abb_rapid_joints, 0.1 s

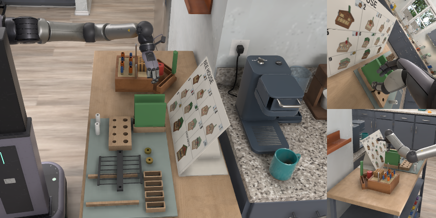R joints 55 55 -86 83 92 -82 35, -86 -651 1011, 0 1 -100, -99 -13 0, 23, tips 13 21 104, 20 57 105, 5 57 105, -8 34 55. Torso joints 799. Base. Camera -1289 -403 1897, 74 -19 -65, -19 -98 6
MoveAbsJ [54.7,55.4,-86.0,82.8,92.1,-82.2,35.1], vmax, fine, tool0;
g_MoveTo 23.4;
Set_thumb [12.6,21.4,104.4];
Set_index [19.9,57.5,104.9];
Set_middle [5.5,57.3,104.8];
Set_ring [-8.4,33.6,55.4];
Set_torso [798.7];
Set_base [0.0,0.0,0.0];

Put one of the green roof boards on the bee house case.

MoveAbsJ [53.6,62.0,-81.1,80.7,87.6,-81.5,38.4], vmax, fine, tool0;
g_MoveTo 23.8;
Set_thumb [12.6,21.2,104.4];
Set_index [19.9,57.6,104.9];
Set_middle [5.5,57.4,104.8];
Set_ring [-8.5,33.6,55.8];
Set_base [-0.2,-0.2,0.0];
